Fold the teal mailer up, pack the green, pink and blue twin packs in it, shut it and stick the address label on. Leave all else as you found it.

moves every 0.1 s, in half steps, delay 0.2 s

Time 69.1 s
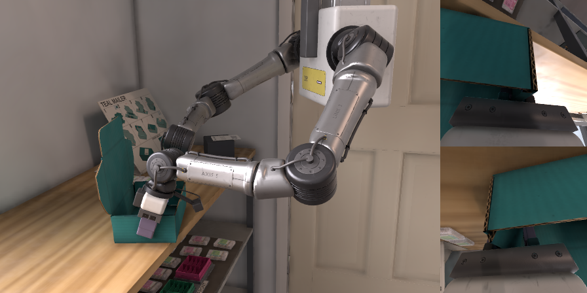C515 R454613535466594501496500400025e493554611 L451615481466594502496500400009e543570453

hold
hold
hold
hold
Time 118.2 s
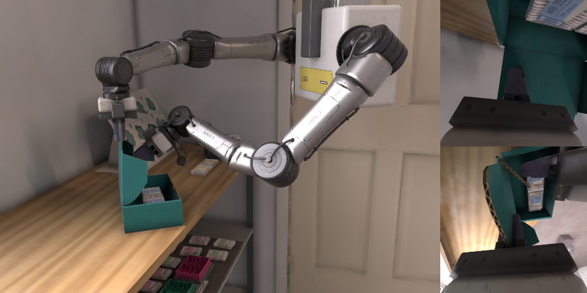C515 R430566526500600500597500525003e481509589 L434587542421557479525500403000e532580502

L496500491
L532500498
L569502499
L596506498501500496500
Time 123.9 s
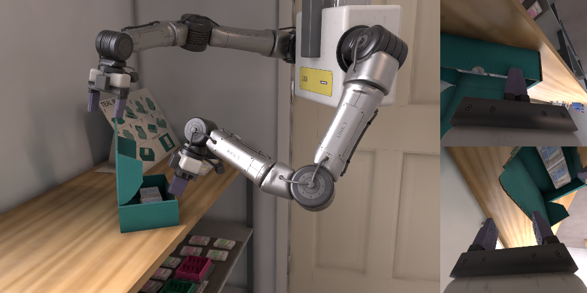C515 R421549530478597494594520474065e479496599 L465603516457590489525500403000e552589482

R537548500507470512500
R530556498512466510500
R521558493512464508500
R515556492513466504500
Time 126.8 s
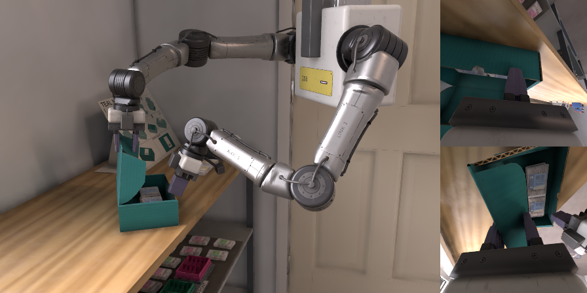C515 R433574528490599498596510524036e478509597 L466603516457590489525500403000e552589482

R546522513494500521500
R548528513494500523500
R546532513493500525500 L504504499
R542536512492500527500 L527490491
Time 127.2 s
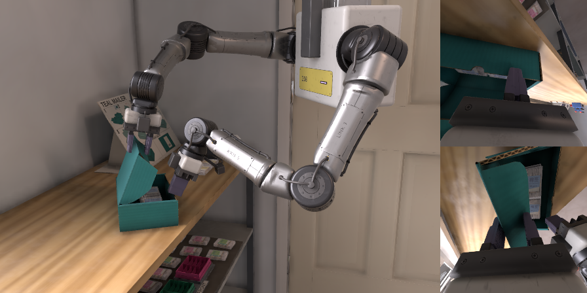C515 R442577530477597494594524524036e477503604 L465603516457590489525500403000e552589482

R537538510492500527500 L554474478500502500500
R533540507493500525500 L571462455
R528540506494500521500 L572460437
R522538504495500517500e495538503 L569462430e552488434
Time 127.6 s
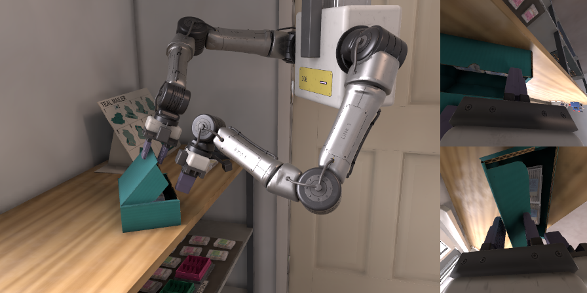C515 R450584533459590489588543522036e476500607 L473599513457590490524500403000e555590479

R518534503496500515500e495542503 L564464433e553484436
R514534502496500513500 L556470441499500498500e548486449
R510530501496500513500 L544476454e538488461
R506520502 L526486472e523494477
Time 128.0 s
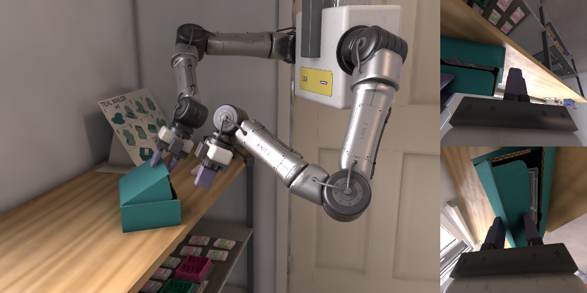C515 R454591534447584486581555520036e476505607 L486591499457590490524500403000e566588466

Le509498490
hold
hold
hold
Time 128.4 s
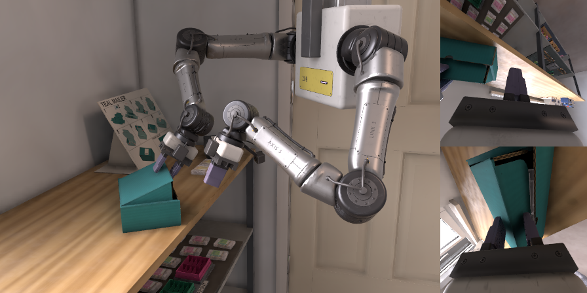C515 R455595534443581485579559519036e476509606 L491589494458590489524500403000e571586461

hold
R521516506504500485534
R543530510509502469500
R541530509511502461500
R523522506511500460500
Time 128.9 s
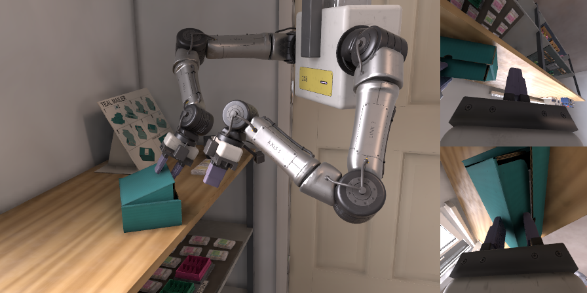C515 R458596534449585487582553520036e476509606 L490589494458590489524500403000e571586461

R512516503511500460500
R512516503511500461500
R510516503506500471500
R506518502503500480500
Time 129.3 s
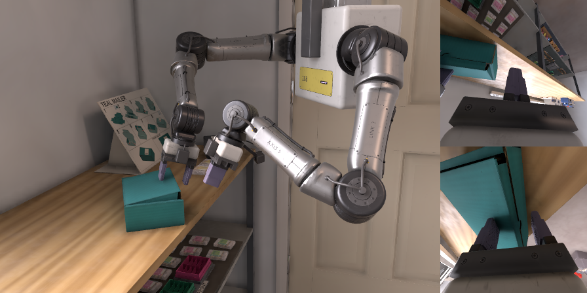C515 R463601535475597494594526523066e476512607 L491589494458590489524500403000e571586461

R504518501
R502518501e502504492
R502512501e502502494
R502506501
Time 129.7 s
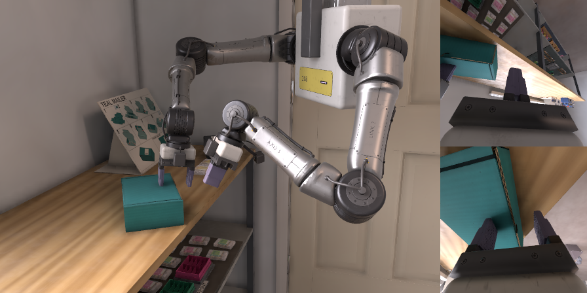C515 R464604536486599496596514523070e476516607 L491589494458590489524500403000e571586461

hold
hold
hold
R496482499498500508488
R490460497498500516500
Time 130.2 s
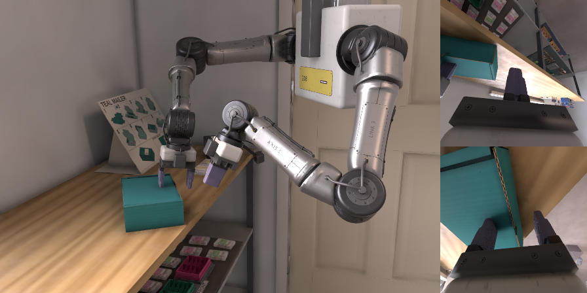C515 R464604536486599496596515523070e476516607 L490589494458590489524500403000e571586461

R488448499495500526500
R490452499491500533500
R496456499490500535500e502454499
R501460498491500531500e504462493
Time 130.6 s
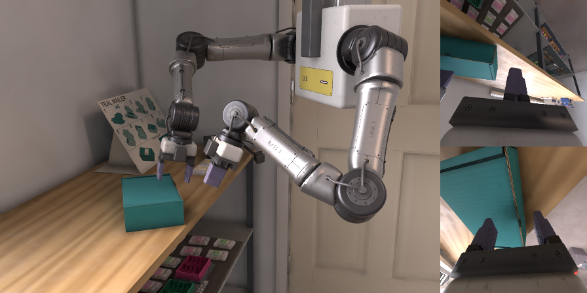C515 R463598535476597494594525523065e476510607 L491589494458590489524500403000e571586461

R501472498494500521500e503476497
R498488499497500510500 L500500500
hold
hold
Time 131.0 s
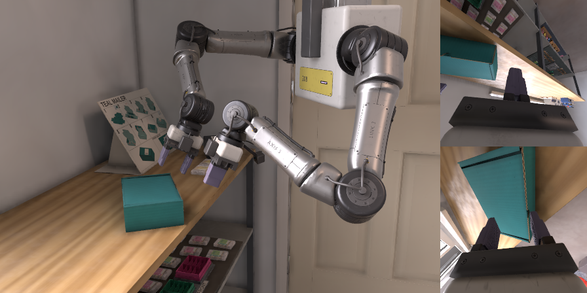C515 R462590535456589489587546521058e476503607 L491589494458590489524500403000e571586461

hold
hold
Re493538519
Re486576542
Re490598549
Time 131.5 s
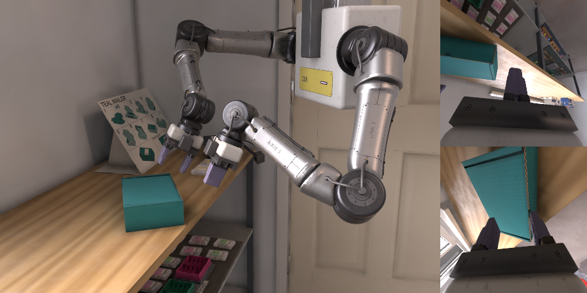C515 R462590535455588489586547521058e476503607 L491589494458590489524500403000e571587461

R500502500e498604545 Le500504500
Re506604537
R500500500499500502500e514604531
Re520604524
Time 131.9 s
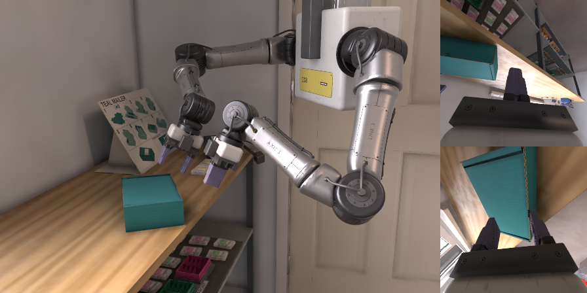C515 R462589535455589489586546521058e474520616 L491589495458590489524500403000e571587461

Re526600518
Re534602512
Re541600503
Re547596496
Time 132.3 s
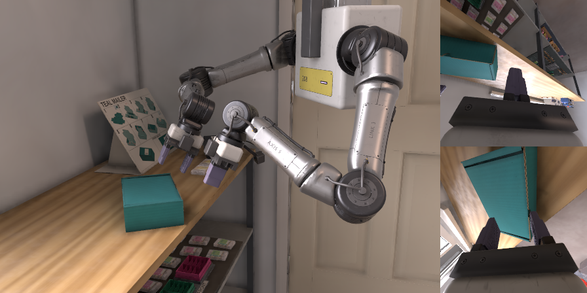C515 R462590535455588489586547521058e478541621 L491589495458590489524500403000e571586461

Re551592489
Re555586482
R501500498e560582477
Re564576470
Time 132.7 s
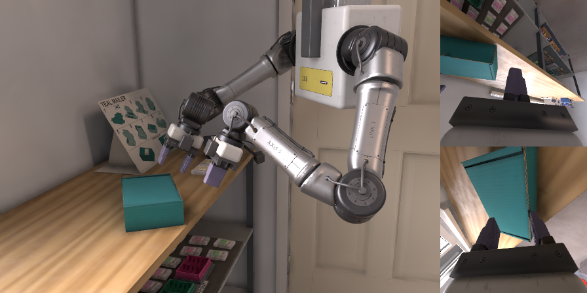C515 R462590535455588489586547521058e488561621 L491589495458590489524500403000e571586461

Re568570465
Re571564460
Re573558454
Re577550449
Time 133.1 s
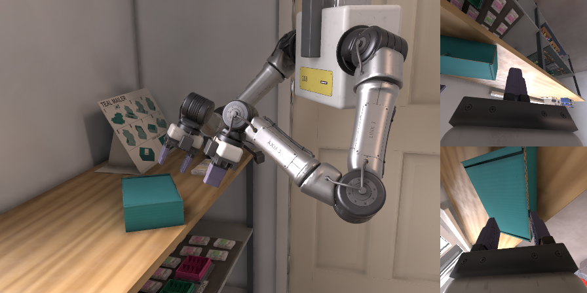C515 R462590535455588489586547521058e500577615 L491589494458590489524500403000e571586461

Re578542443
Re577534439
R501500498e557522454
Re527508476
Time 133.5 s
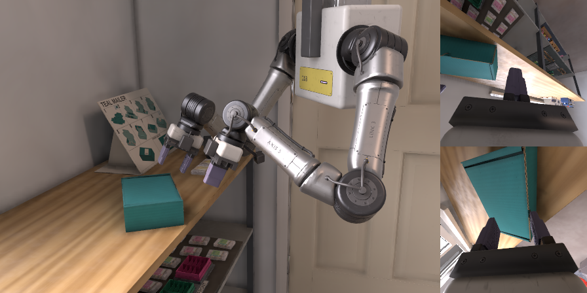C515 R462590535455589489586547521058e516587605 L491589494458590489524500403000e571586461

hold
hold
hold
B499500500
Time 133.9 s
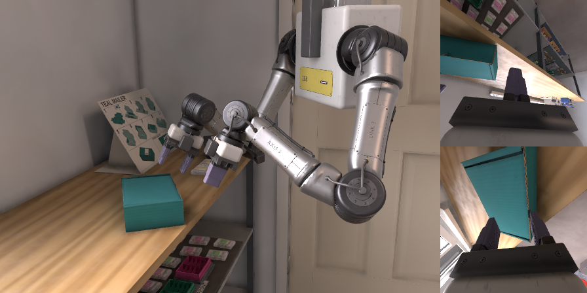C515 R462590535454588489586547521058e523590599 L491589495458590489524500403000e571586461

R500500500 B492505500
B480513500
B467522500
B458527499
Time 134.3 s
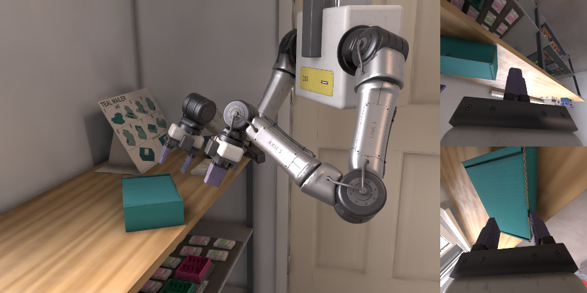C515 R463589535454588489586547521058e524590598 L492589494457590489524500403000e572586461

B455529499
B459526500
B469520500
B483511500
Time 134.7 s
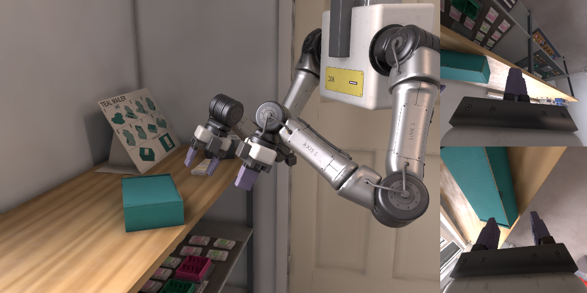C515 R484590528454588489586547521058e542590592 L513589487458590489524500403000e590586455

B495503495
B501499483
B502499467
B501499452
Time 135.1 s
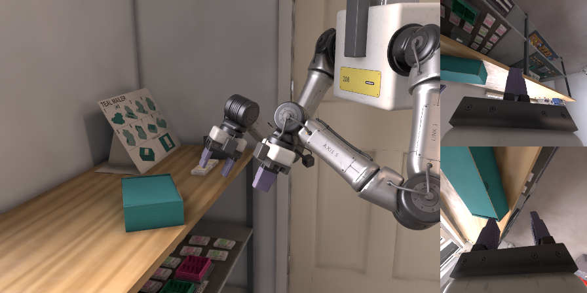C515 R491590527454588489586547520058e552590589 L519589486458590490523500403000e599586451

B500500440
B500501431
B500500427
B499500428
